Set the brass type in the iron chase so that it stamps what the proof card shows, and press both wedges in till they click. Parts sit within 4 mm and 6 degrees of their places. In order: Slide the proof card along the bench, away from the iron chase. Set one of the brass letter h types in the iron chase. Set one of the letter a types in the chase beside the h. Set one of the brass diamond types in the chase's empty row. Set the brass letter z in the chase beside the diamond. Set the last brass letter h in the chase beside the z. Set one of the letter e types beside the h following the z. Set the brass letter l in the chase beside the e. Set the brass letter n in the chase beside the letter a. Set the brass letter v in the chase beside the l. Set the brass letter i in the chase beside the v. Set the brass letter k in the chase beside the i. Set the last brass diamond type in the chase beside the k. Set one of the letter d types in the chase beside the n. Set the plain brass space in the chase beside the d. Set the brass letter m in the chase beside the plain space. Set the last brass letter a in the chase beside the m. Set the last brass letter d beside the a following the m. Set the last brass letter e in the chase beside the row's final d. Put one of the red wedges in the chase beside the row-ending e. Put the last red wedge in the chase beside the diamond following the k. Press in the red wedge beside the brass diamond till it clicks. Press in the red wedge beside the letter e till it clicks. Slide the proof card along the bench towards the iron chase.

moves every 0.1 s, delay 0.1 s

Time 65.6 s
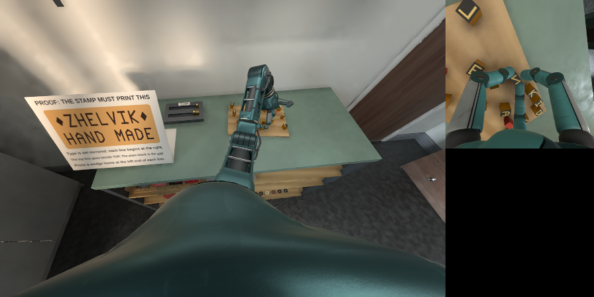C560 R549635362503593463417482447018t500481652i510506649m482510652e516603315

R499478501500501500500
R495477505504505501500i500500499m507496497
R490480511509511501500t500506498i498499499m508495496
R486488518515518501500t500507497i497498498m509495495
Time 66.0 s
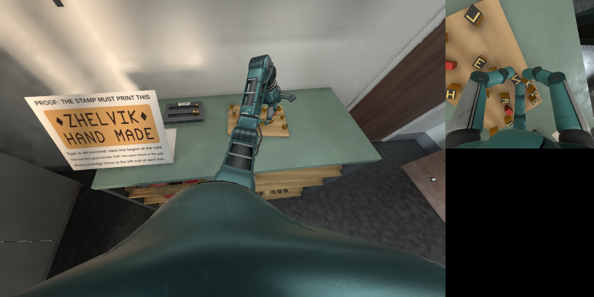C560 R547627364501594467415483450019t500481652i512507650m482510652e516599317

R482493523519524502500t500508496i496498498m510494495
R480497526521526503500t500509495i495497497m511493494
R479498527522527504500t500510495m513493493
R479499528522527505500
